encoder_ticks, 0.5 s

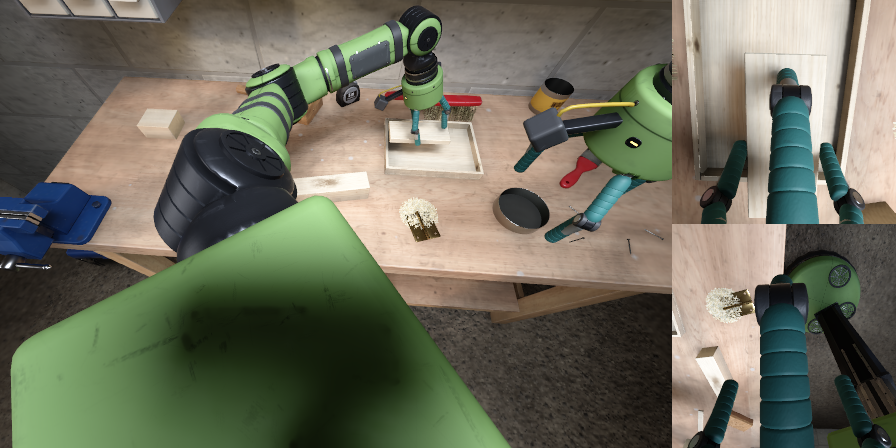R joints 119 5 -97 87 -61 88 -100, 409 61 280, 0 0 -100, 0 -100 0, 102. L joints 46 57 -34 84 73 -84 8, 549 378 86, 28 -20 -94, -11 -98 17, 74. Torso joints 780. Camera 84 55 550, 25 40 -88, 85 -53 0
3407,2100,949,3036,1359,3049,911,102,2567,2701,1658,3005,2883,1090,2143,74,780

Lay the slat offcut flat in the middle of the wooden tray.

3407,2100,949,3037,1359,3050,911,102,2604,2572,1611,2829,2808,1156,2065,62,780
